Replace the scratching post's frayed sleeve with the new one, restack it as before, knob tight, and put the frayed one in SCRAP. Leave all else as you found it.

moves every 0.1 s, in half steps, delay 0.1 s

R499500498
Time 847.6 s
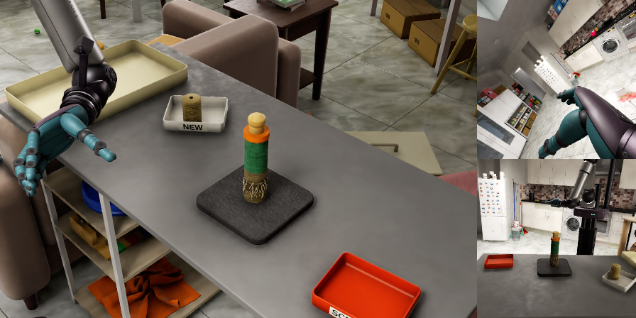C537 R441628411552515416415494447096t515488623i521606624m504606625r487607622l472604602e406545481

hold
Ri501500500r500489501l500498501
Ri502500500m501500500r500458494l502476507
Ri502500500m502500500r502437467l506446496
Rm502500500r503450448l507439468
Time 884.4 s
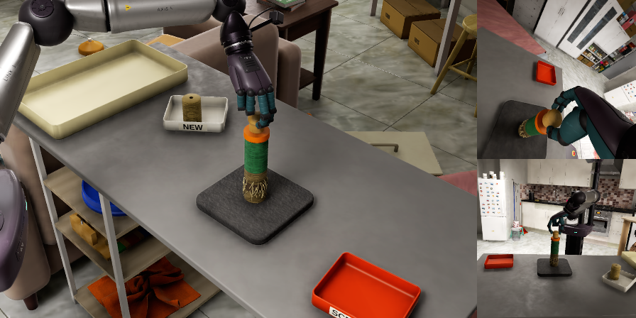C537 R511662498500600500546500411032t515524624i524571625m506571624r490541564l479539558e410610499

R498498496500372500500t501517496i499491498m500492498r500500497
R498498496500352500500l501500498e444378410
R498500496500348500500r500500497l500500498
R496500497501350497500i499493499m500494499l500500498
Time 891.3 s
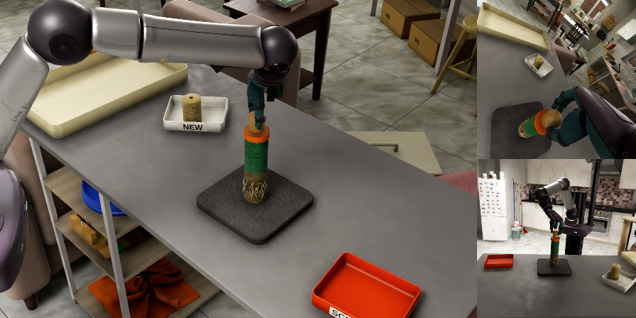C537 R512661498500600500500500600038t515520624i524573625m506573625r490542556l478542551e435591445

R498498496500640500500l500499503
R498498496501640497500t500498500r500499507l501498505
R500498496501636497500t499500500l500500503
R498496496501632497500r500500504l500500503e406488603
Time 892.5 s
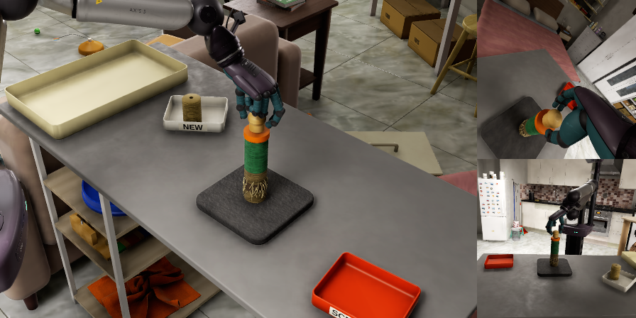C537 R512662497499600501587502450045t515516624i524577625m506576625r490540566l479539559e401592487

R497498499497620499500t500512500i500488500m500489500e575610556
hold
R495500498498536501500t500503500i500499500m500499500
R495500498498510501500t502507498i499502499m500500499r500500499l500500499
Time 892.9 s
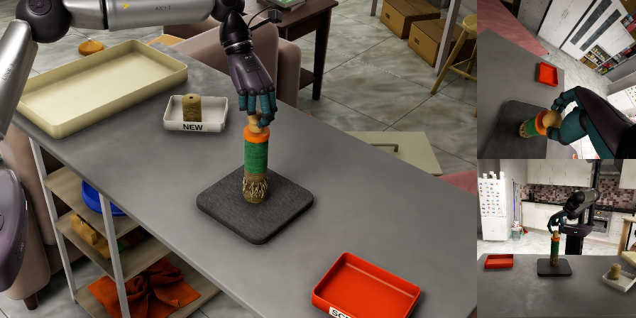C537 R512661498500600501546501411032t514522625i524568626m506570626r490540566l479539559e409608498

R496500497498474501500t503514496i499498498m500496497r500500497l500500497
R498500496498428501500t502517495i499493498m500493497l501500497
R498498496500386500500t501515496m500494498r500500497
R498498496500358500500t501517496i499492499m500492499r500500497l501501498
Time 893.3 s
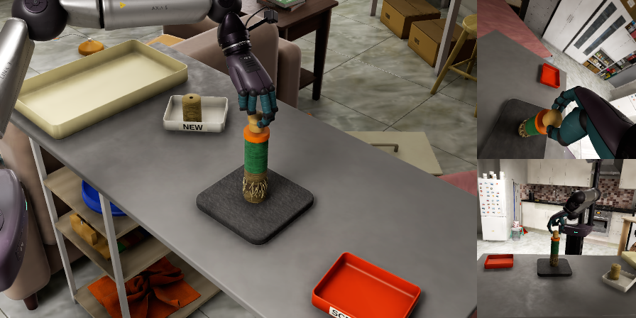C537 R511661498499600500560501420031t515524624i523570624m506570624r490540563l479539557e408607498

R498500496502350499500l500500498
R497500499501352497500r500500497l500500498
R497502499501358497500t499518496m500494498r500500497l500500498
R496500500501364497500
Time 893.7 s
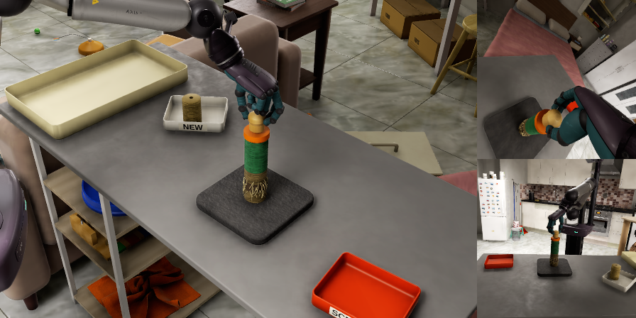C537 R511661498498600500599502484031t517523624i523569625m506569625r491540560l479540554e401589484

R497500499501368497500r499501498l500501498
R497500499501370497500
R497498499503368496500e583500380
R497498499504364498500r500501499l500501499
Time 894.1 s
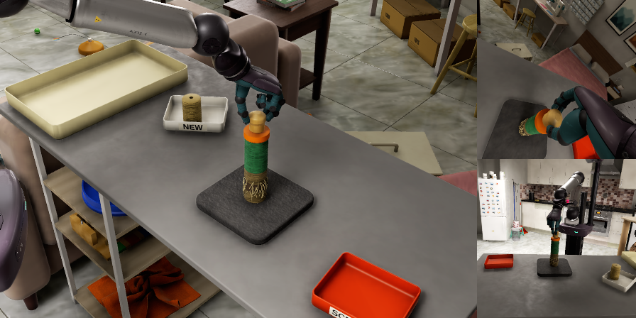C537 R511661498499600498586502550031t515524624i523569625m506570624r490541557l479541552e409579460

R499498498504356500500
R499498498505350502500
R499498498505344502500r500502499
R500496496506356504500
